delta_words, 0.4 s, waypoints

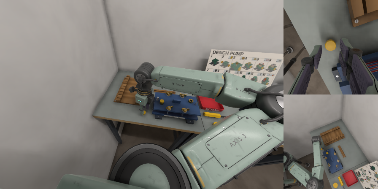R 13 465 310, 0 100 0, 49 0 87, 34. Base. Camera 518, 0 74 67, 100 0 0

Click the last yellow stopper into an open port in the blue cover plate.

R down 22 near 1 tipaway 0 B500500500
